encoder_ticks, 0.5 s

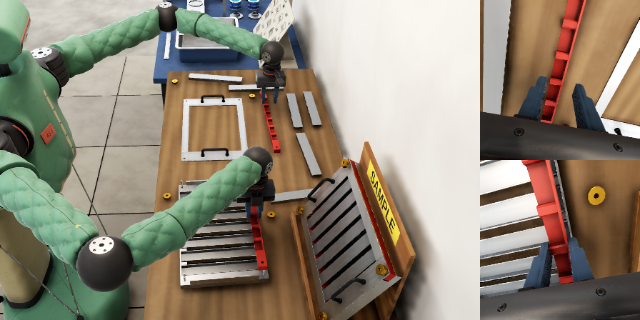R joints 97 47 -98 100 94 -86 136, 808 -240 73, 0 0 -100, 99 11 0, 23. L joints 95 49 -94 87 -87 89 -47, 881 357 86, 0 0 -100, -99 -11 0, 36. Torso joints 578. Base. Camera 746 -1233 1154, 1 75 -66, 100 0 2
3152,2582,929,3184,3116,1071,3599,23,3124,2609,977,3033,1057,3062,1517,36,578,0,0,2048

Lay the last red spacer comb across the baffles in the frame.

3147,2575,930,3172,3113,1073,3594,15,3121,2603,977,3034,1055,3059,1524,36,578,0,0,2048
